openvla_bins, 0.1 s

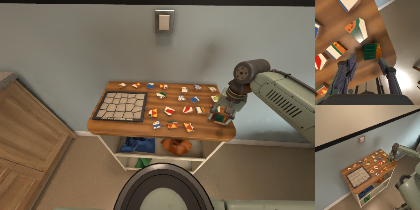R 289 58 552, -1 66 75, 84 41 -35, 60. Base. Camera 1341, 0 -66 -75

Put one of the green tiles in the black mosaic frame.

130 128 128 128 128 128 122 128 128 128
